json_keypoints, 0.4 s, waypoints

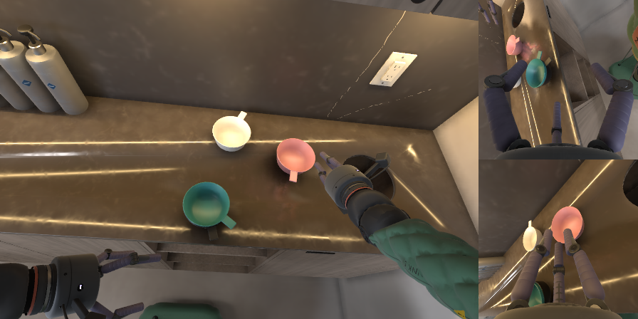R 598 -395 171, 83 10 -56, -5 -97 -25, 22. L 320 -6 177, 23 -75 -62, -96 -8 -26, 102. Camera 274 -126 706, 50 -8 -86, 3 -99 11
{"right": {"points": [498.8, -406.3, 237.3, 598.9, -374.1, 175.7, 596.7, -415.3, 165.3]}, "left": {"points": [291.9, 84.7, 251.2, 261.3, -10.7, 161.3, 378.6, -0.4, 193.2]}}

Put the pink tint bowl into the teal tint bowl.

{"right": {"points": [562.9, -420.8, 186.5, 656.7, -396.1, 112.8, 649.9, -436.9, 102.8]}, "left": {"points": [291.9, 85.3, 251.6, 260.9, -10.1, 161.8, 378.3, 0.0, 193.4]}}
